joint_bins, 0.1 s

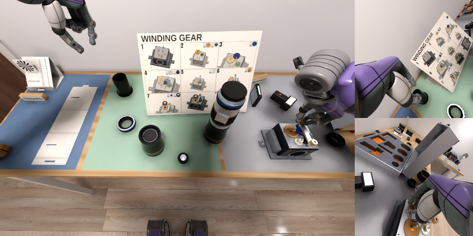R joints 84 71 -78 114 52 -110 138, 395 -412 117, 0 -1 -100, -13 -99 1, 10, tips 14 33 124, 24 58 125, 7 57 126, -10 43 56. L joints 124 69 -85 115 90 -67 19, 481 220 323, 0 0 -100, -87 50 0, 11, tips 15 -28 124, 15 -65 126, 6 -44 74, -10 -40 66. Torso joints 468. Base. Head 0 57. Camera 138 0 523, 54 0 -84, 0 -100 0

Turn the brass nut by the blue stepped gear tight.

125 142 126 141 114 154 96 31 128 127 128 128 129 128 128 129 128 128 128 128 128 128 128 128 128 128 128 31 128 128 128 128 128 128 128 128 128 128 128 128 128 128 128 128 128 128
